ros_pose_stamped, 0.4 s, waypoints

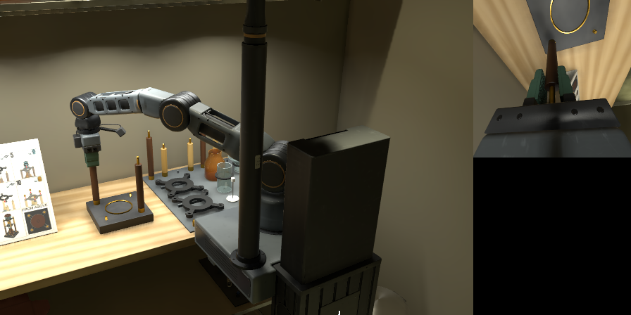R 579 361 190, 0 0 -100, -99 13 0, 21. Base. Camera -929 735 880, 78 -47 -41, -51 -86 2
pose: {position: {x: 0.5789, y: 0.3608, z: 0.1903}, orientation: {x: 0.660, y: -0.751, z: -0.001, w: 0.000}}
gripper: {position: 0.0213}
base: {forward: 0.0000, left: 0.0000, turn_left: 0.000}

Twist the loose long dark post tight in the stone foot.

pose: {position: {x: 0.5794, y: 0.3597, z: 0.1901}, orientation: {x: 0.656, y: -0.754, z: -0.001, w: 0.000}}
gripper: {position: 0.0442}
